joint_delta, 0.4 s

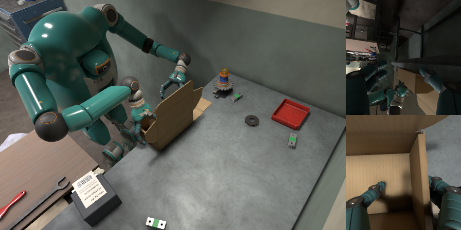R joints 79 49 -73 112 -122 91 8, 470 -145 873, 31 -17 -93, -31 -95 7, 78, tips 0 -48 146, 12 47 146, -12 48 147. L joints 21 37 -12 95 -78 72 15, 413 133 832, 6 -92 -39, 100 7 -1, 69, tips 0 44 145, 12 -42 146, -12 -43 146. Torso joints 473. Base. Camera 896 -593 1614, -38 57 -72, 88 46 -10

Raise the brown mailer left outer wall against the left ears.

R501486489481497506496511t500489500i500500500m500500499 L543460488449482472480499t500500500i500500500m500500500 T499 B500500500
